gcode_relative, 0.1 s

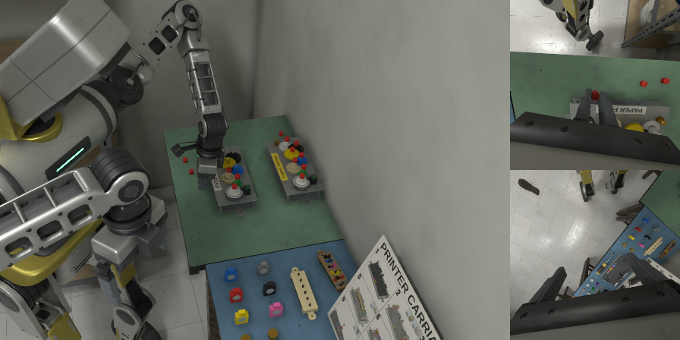R 379 -140 436, 0 0 -100, 0 100 0, 110. L 180 353 82, -13 -8 -99, -53 85 0, 14. Base. Camera 733 -484 1129, -30 64 -70, 88 47 5

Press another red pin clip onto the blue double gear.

T2 G91 G1 X5.9 Y17.7 Z6.6 A0.0 B0.0 C0.0 S0.0
